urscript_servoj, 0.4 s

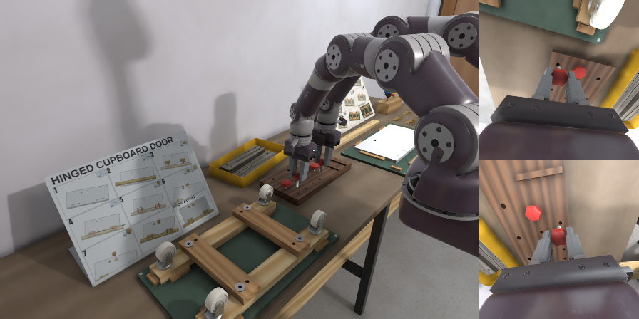R joints -4 47 33 71 0 29 -89, 507 -161 94, 1 0 -100, -100 -5 -1, 29. L joints -25 56 26 61 0 37 -62, 506 -17 96, 1 0 -100, 100 6 1, 29. Torso joints 843. Base. Camera -21 733 636, 65 -60 -47, -69 -73 -3
servoj([-0.0631, 0.8116, 0.5820, 1.2333, 0.0020, 0.4979, -1.5569]) # right
rq_move(176) # right
servoj([-0.4340, 0.9724, 0.4459, 1.0656, -0.0027, 0.6495, -1.0751]) # left
rq_move(176) # left
set_torso([0.843])
set_base([0.000, 0.000, 0.0000])

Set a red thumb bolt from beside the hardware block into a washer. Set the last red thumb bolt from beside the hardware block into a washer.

servoj([-0.0496, 0.7961, 0.5134, 1.1964, -0.0034, 0.6281, -2.2465]) # right
rq_move(255) # right
servoj([-0.3005, 0.8487, 0.4552, 1.1518, -0.0005, 0.6870, -0.5004]) # left
rq_move(254) # left
